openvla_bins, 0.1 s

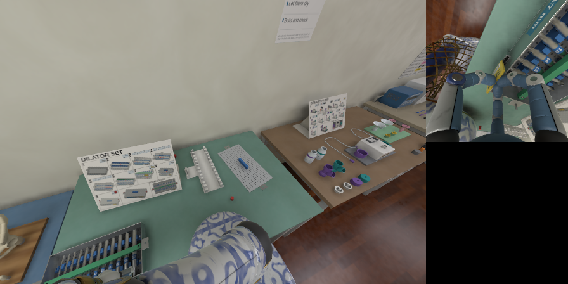R -310 499 493, 7 64 77, -37 -70 62, 1, tips 0 -11 132, 6 5 131, -6 5 131. Base. Camera 769, 0 -72 -70

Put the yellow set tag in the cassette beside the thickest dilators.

126 128 129 128 128 128 0 128 128 128 128 128 128 128 128 128 128 128 128
